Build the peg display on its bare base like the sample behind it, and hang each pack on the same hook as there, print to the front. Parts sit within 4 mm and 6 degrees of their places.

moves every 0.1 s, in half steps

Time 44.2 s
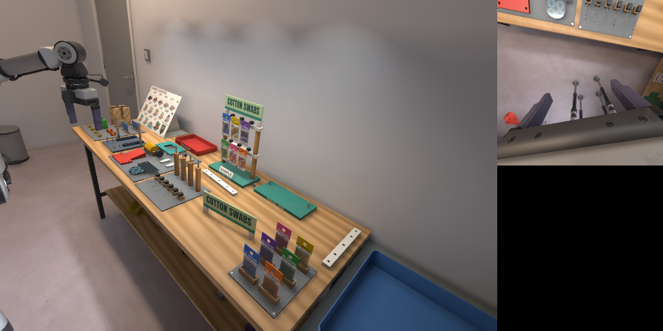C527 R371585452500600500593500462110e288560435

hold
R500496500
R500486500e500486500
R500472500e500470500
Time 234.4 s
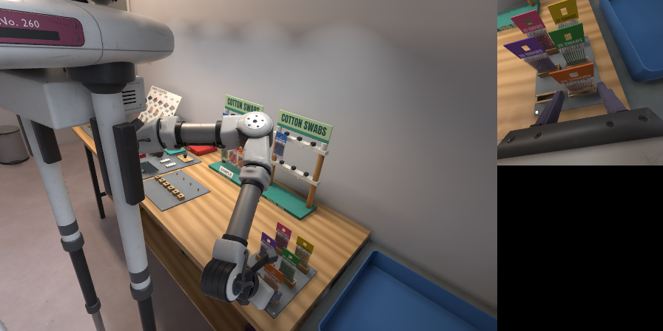C527 R533648356551570550571500429065e515559403

R506502505
hold
hold
R500500500500500500497
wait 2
R500500500500500500496
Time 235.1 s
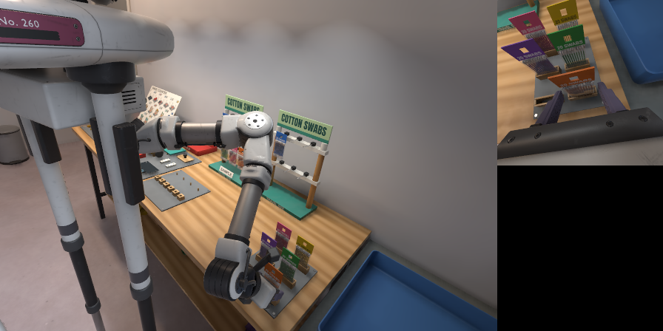C527 R534648357551570550571500429065e515559403

hold
R500500500500500500497
hold
R500500500500500500497
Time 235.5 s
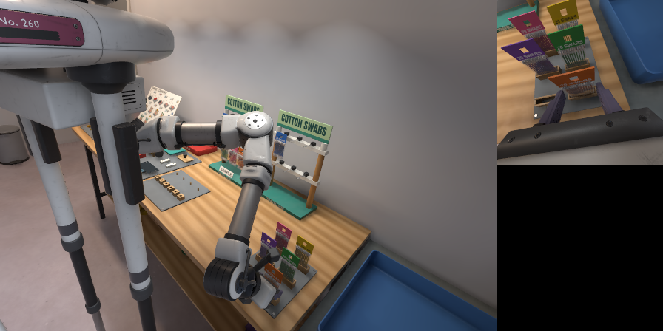C527 R534648357551570550571500429058e515559403

hold
R500500500500500500497
hold
hold
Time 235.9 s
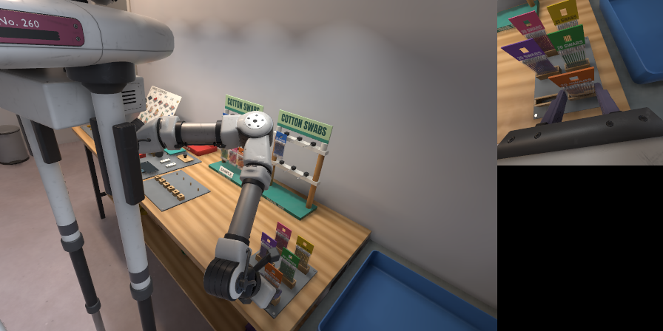C527 R534648357551570550571500429052e515559403

R500500500500500500497
hold
hold
hold
R500486500500500500497
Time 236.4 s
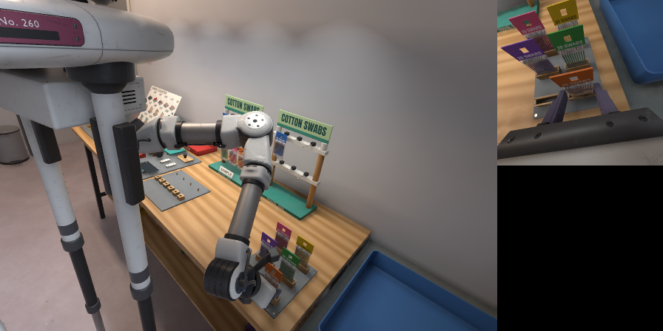C527 R534648357551570550571500429050e515559403

R500472500500500500496
R500462500
R498458501
R501440504
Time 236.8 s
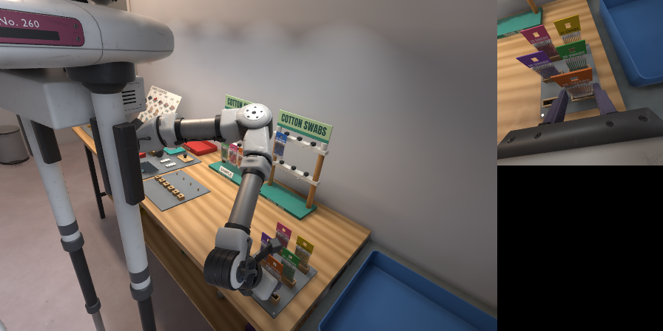C527 R534640357551570550571499429047e514555405

R502420513
R505406534
R507404554
R513416575500500500500
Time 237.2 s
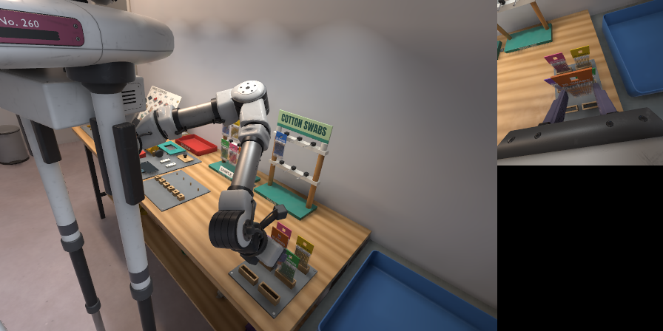C527 R535621365551570550571499429047e510542414

R515434593e465460605
R519456605e464486620
R521474611500500500500e458496619
R524490614e456514619
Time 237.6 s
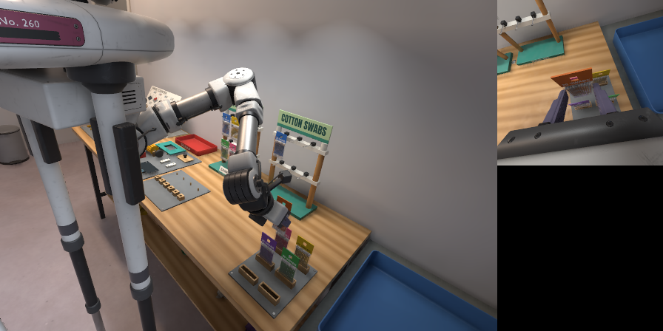C527 R539613386551570550570500429047e502536437

R526498614e451516613
R528512613500502500500e446516599
R531518611e445532597
R533526610e444540590
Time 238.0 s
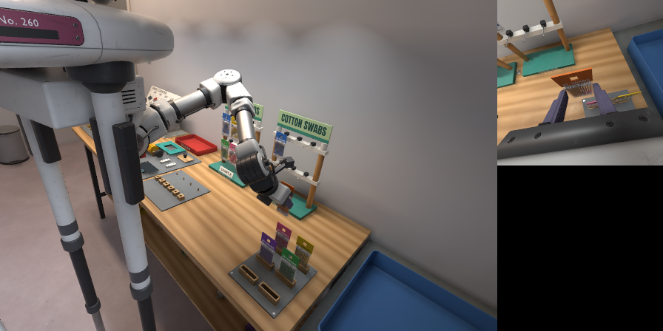C527 R545615409551571549569500428047e491541459

R536532607e447530573
R538538606502500499500
R539540601
R539544601
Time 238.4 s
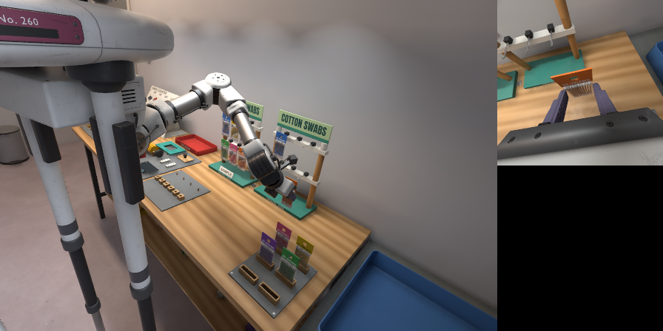C527 R553623431551570550569500428047e481546472

R540544599
R537542599500502500500
R534538591
R525530576
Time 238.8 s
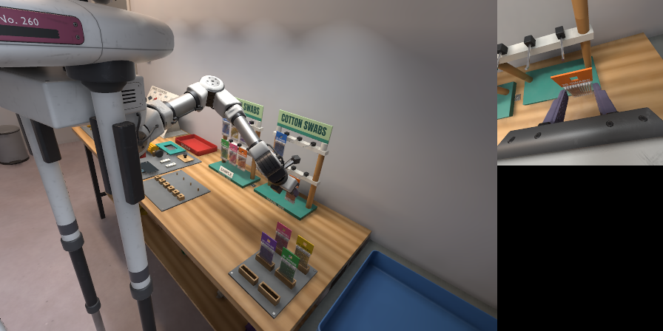C527 R560631450551570549569500427047e474550479

R519520553
R510510530
hold
hold
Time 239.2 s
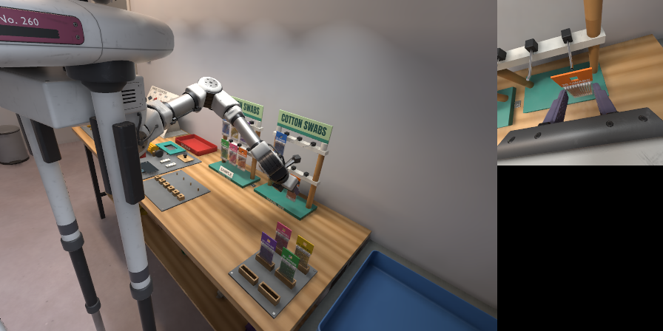C527 R562633456552570549569500427047e471551481

hold
hold
R506498505
R512496513
R517496517
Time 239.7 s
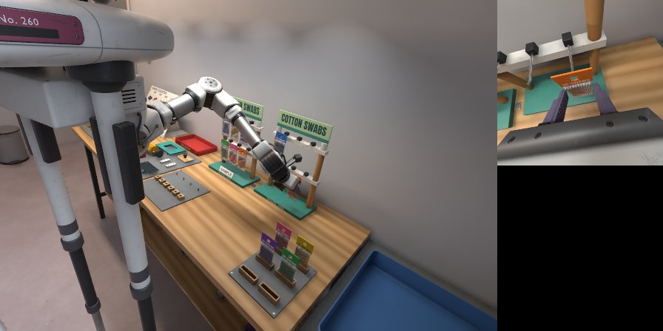C527 R563633458552570549569500427047e471551481

R517500517
R516504515
R516506515
R517504517
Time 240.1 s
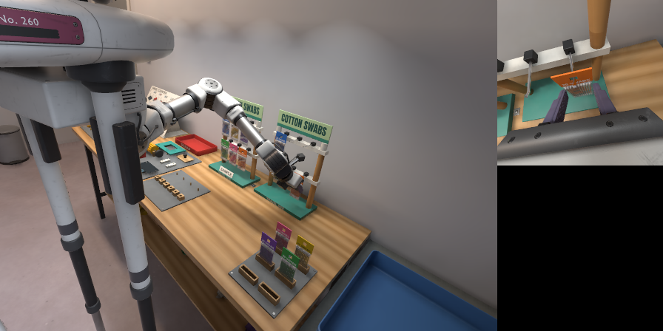C527 R567633461552570549569500427047e472552481

R519504519
R515506514
R509508509
R504506502
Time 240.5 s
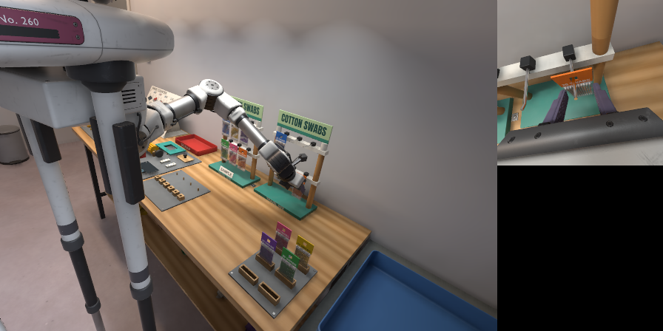C527 R570635464552570549569500427047e472553481

hold
hold
R500500500
R500500500500500500518
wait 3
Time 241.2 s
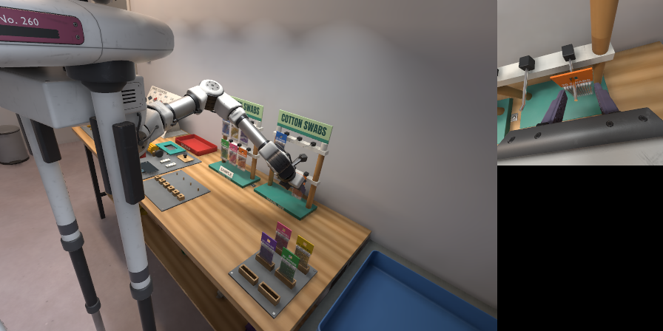C527 R570635464552570549569500427059e473554481

hold
hold
hold
hold
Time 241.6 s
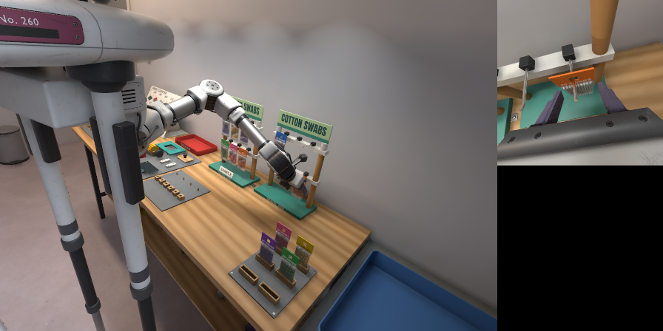C527 R570635464552570549569500427065e473554481

hold
R483498483
R463496463
R448492439
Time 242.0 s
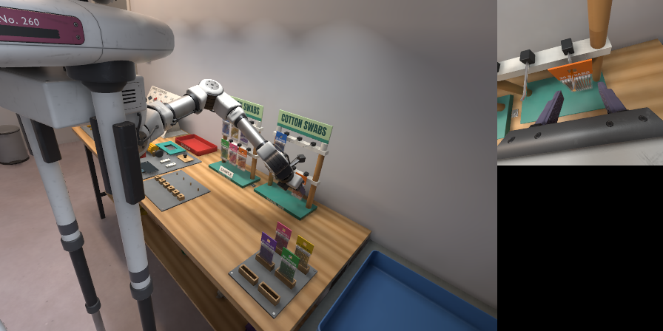C527 R566634460552570549569500427065e472553481

R445490424
R444486412
R446484408
R447480407500498500500
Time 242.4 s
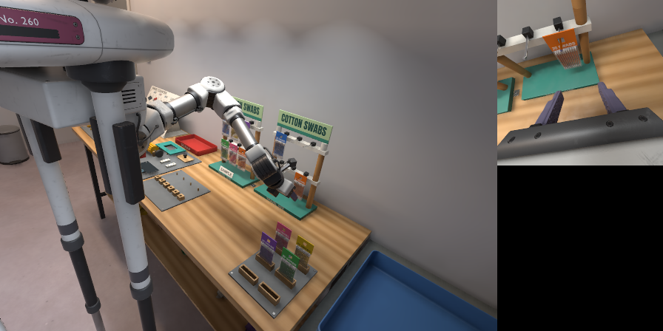C527 R555632443552570549569500427065e475550478

R448478409e534500475
R448478409
R447480410
R448480409
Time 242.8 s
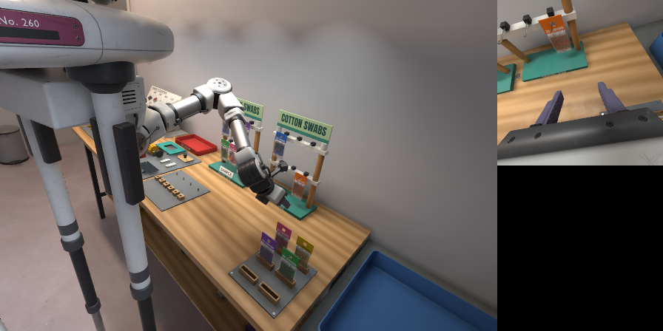C527 R544628424551570549569500428065e483550472

R450480408498498501500
R449484406
R451490405
R453500405e564492411
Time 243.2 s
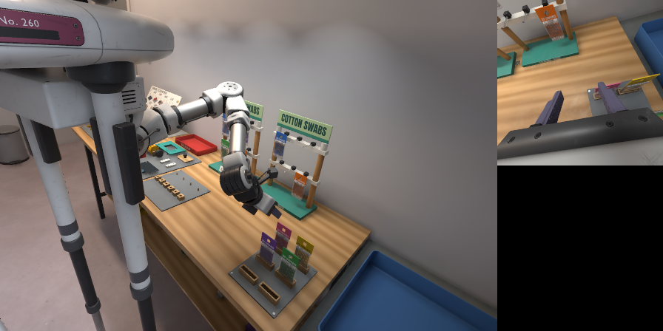C527 R533624405551571549570500428065e494551460

R458508405e563486397
R466526406501498502500e561486384
R476548413e555508386
R495568435e541510401
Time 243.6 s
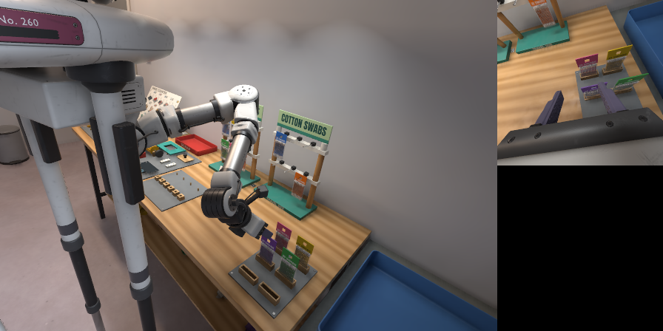C527 R526629386550570550571500429065e507549438

R508578457e531526430
R518568477e520532456
R515552489
R510526497
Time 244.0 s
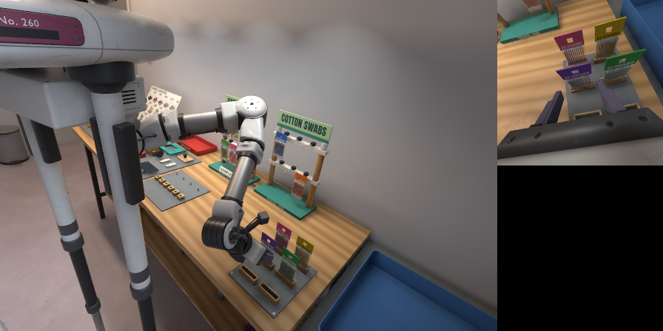C527 R529642380550570550571500429065e512555427

R503510500
R500500500
hold
hold
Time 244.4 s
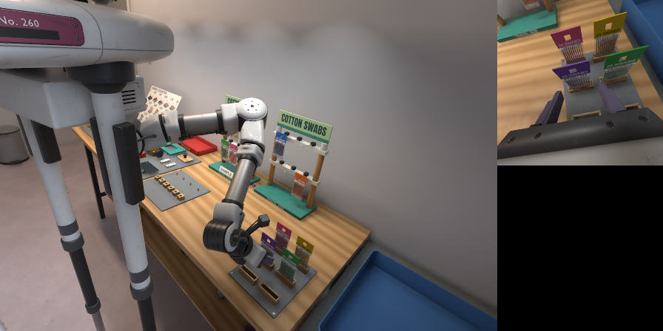C527 R529644380550571550571500429065e512556427

R506510508
R512520516499500498500
R518524521
R520516520
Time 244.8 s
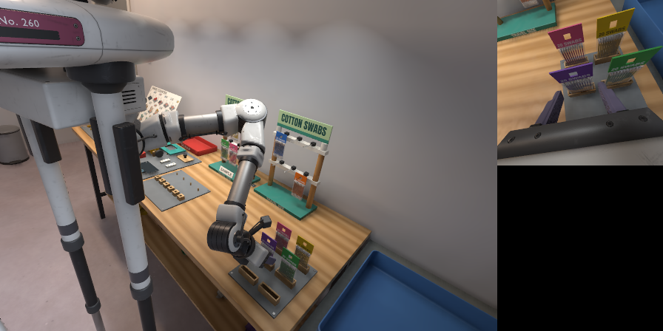C527 R532648383550571550571499429065e512557429

R512508513
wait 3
R500500500500500500497
R500500500500500500496
hold
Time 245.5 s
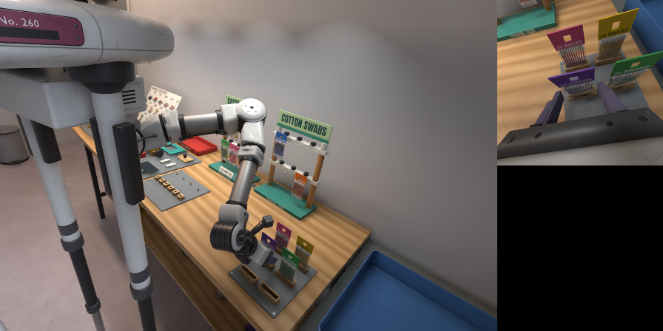C527 R533648384551571550571499429065e511557430

hold
R500500500500500500497
hold
R500500500500500500497
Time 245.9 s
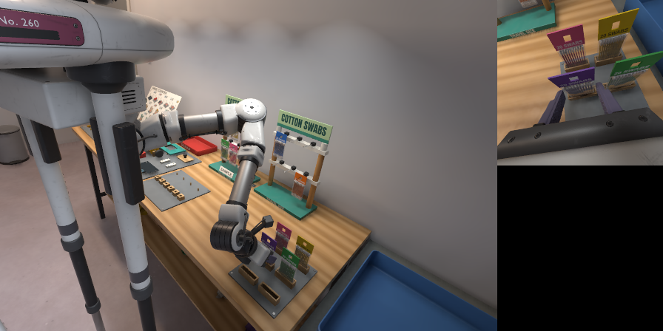C527 R533648384551571550571499429058e511557430

hold
R500500500500500500497
hold
hold
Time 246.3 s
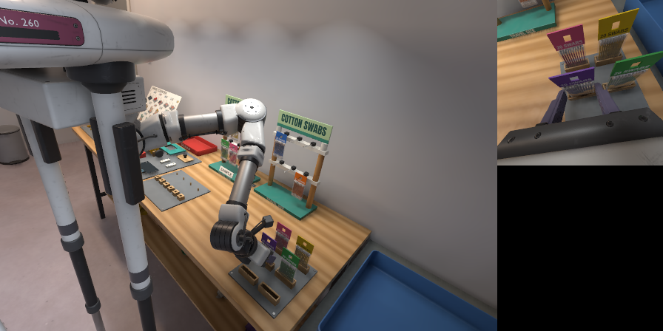C527 R533648384551571550571499429053e511557430

R500500500500500500497
hold
hold
R500500500500500500497
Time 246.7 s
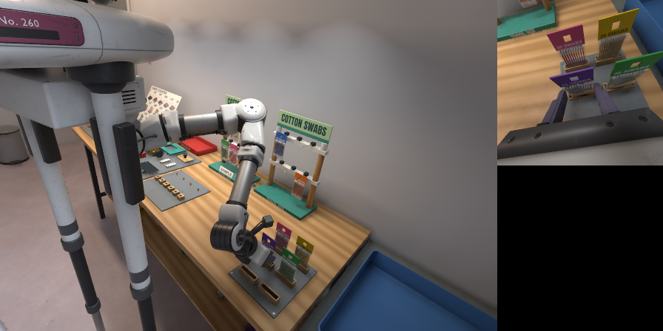C527 R533648384551571550571499429050e511557430

hold
hold
R500486500
R500472500
R500464500
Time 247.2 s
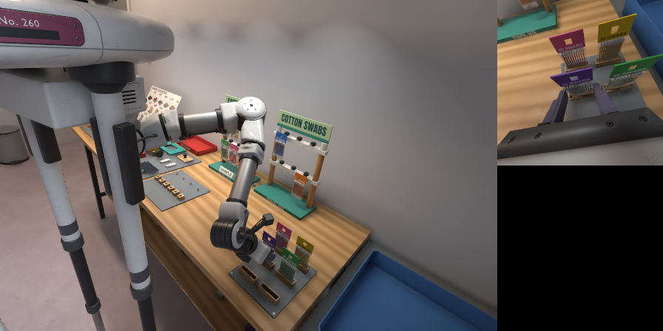C527 R533645384551571550571499429048e511555431

R501460502
R503442508
R506422515
R509408533
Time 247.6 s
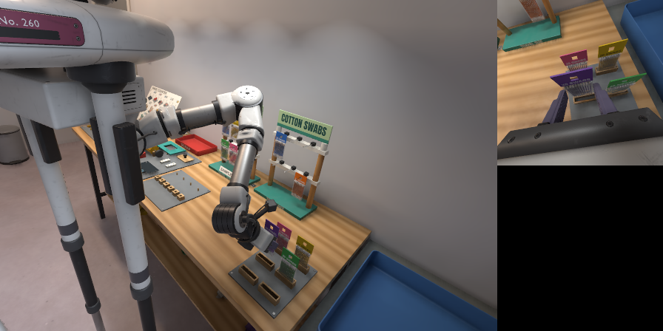C527 R534634386551571549571499429049e507547435

R513406552e450448571
R522414571e441468592
R527426582e437490603
R532438591502502499500e430498601
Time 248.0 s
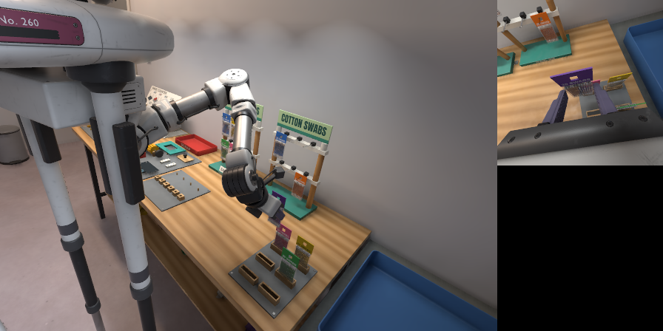C527 R537616399550571549570499429049e495539452

R534446594e429510596
R537454599e427518590
R541462601500500500500e427510576
R543470603e431518568
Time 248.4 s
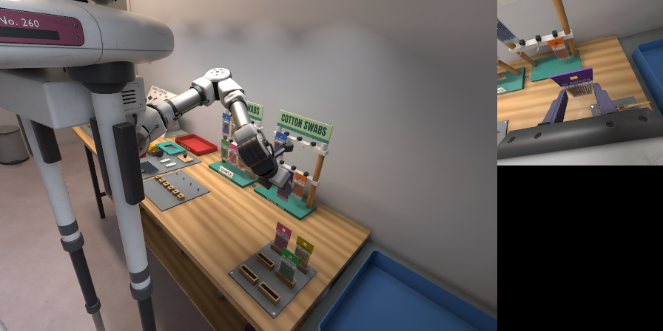C527 R544607416551571549570500428049e480541470

R545474603e436530561
R547480602e442528552
R548482603
R546482597502502499500
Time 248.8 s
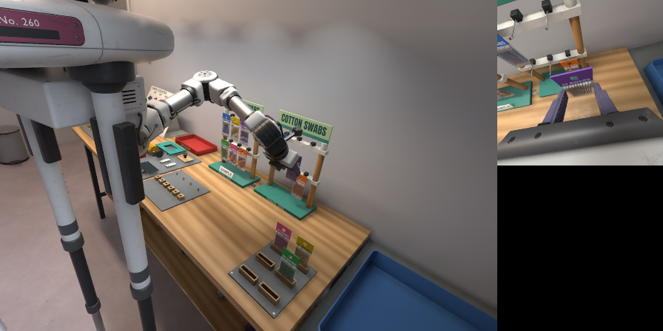C527 R554602439551571549569500428049e468545481

R542484591
R533486572
R523488552
R512492526
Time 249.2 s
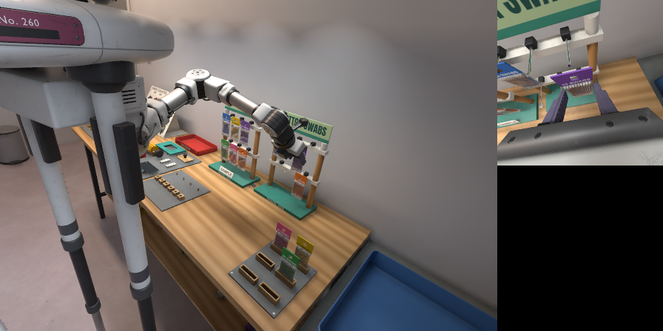C527 R561599455551570549569500427049e462545484

R504496509500500500500
hold
hold
hold
R508502504
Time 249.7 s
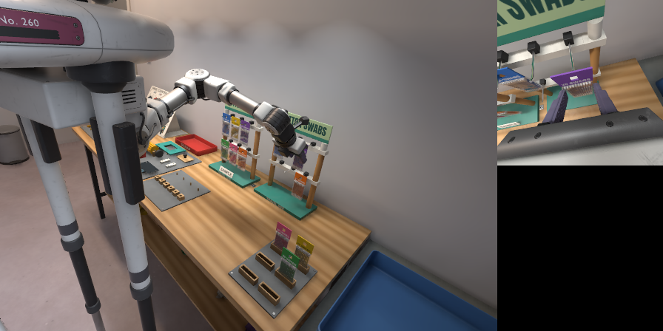C527 R562598456551570549569500427049e461545484

R515504511
R518506514
R515506514
R516504515
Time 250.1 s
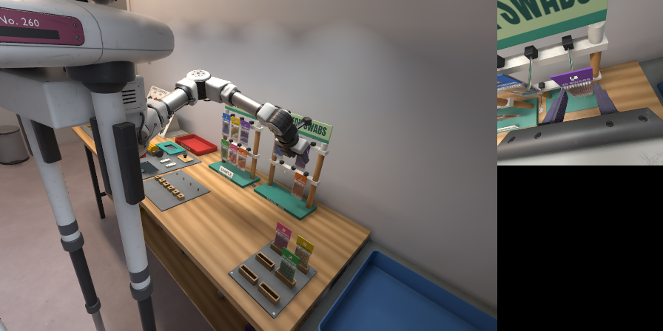C527 R565599459551571549569500427049e463546484

R517504517
R519504516
R519502516
R514504512e504512502
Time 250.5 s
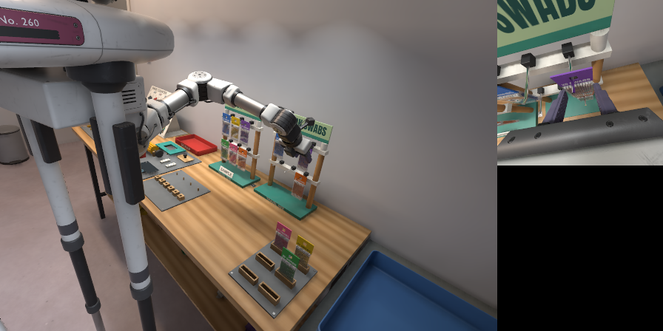C527 R569600462551571549569500427049e464547484

R509508509
hold
hold
hold
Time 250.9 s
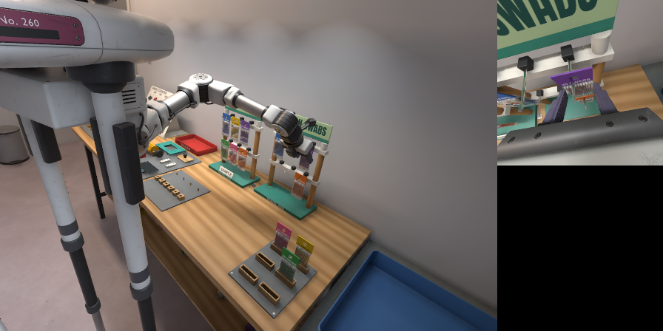C527 R570601463551570549569500427049e464549484

R498500501500500500516
hold
hold
hold
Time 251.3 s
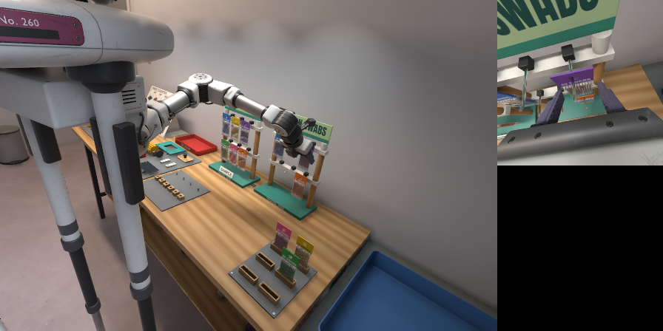C527 R570601463551570549569500427065e464549484

hold
hold
hold
hold
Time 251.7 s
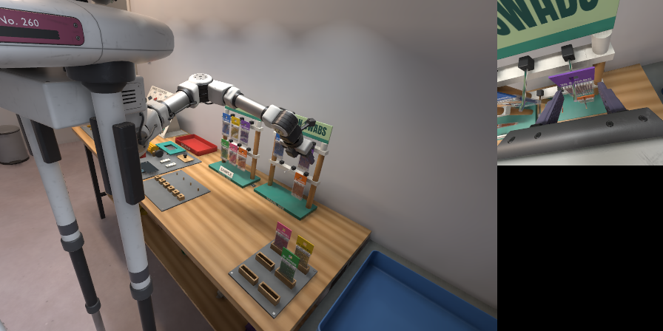C527 R570601463551570549569500427065e464549484

hold
hold
hold
R483498483
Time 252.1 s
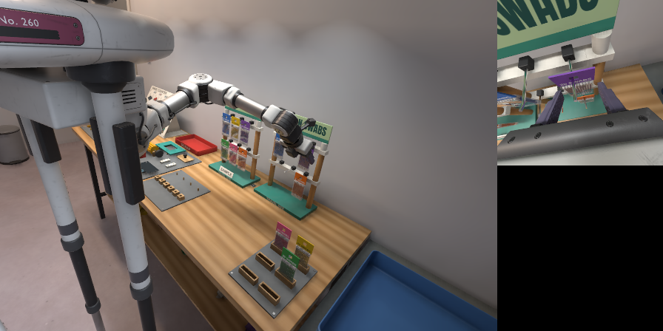C527 R570601463551570549569500427065e464549484

R465498461
R455508431
R458520409
R461530395
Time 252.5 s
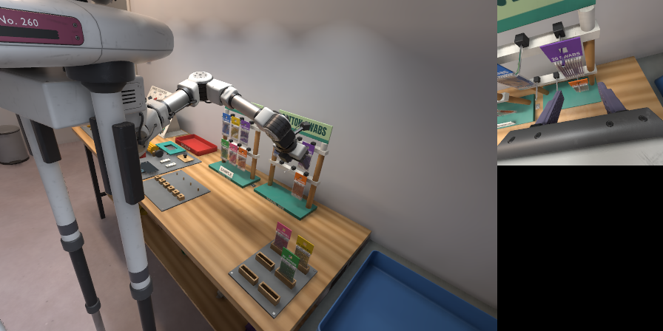C527 R562603451552570549569500427065e465547483

R461530392e554512473
R461530392
R462530394498498501500
R462530394
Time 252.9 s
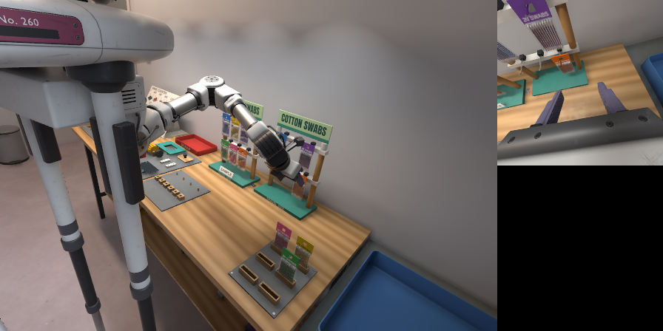C527 R554609429551570549569500428065e477549476

R463528391
R463528391
R463530391e573492417
R463530391501498502500e573494410
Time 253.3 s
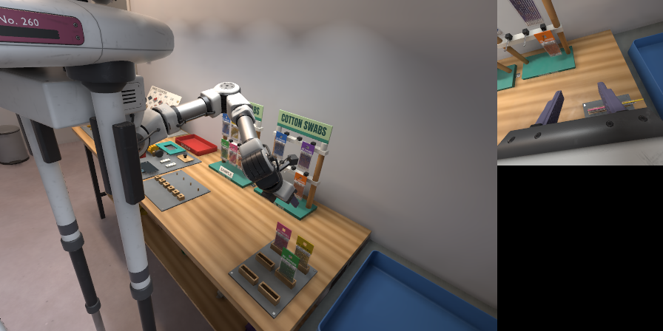C527 R546615407551571549569500428065e492550462

R464530393e569490398
R468536392e564500391
R474542393e555492386
R480554398e548504383
